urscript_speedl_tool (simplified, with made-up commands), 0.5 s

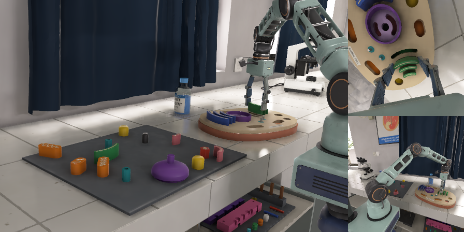R 357 316 1478, 0 100 0, -54 0 84, 79. Base. Camera 400, 1 25 97, 100 -5 0

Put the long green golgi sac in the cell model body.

speedl(in_tool([-0.003, -0.001, 0.016, 0.00, 0.00, -0.02]), a=5)
rq_move(127)
set_base([0.000, 0.000, 0.000])
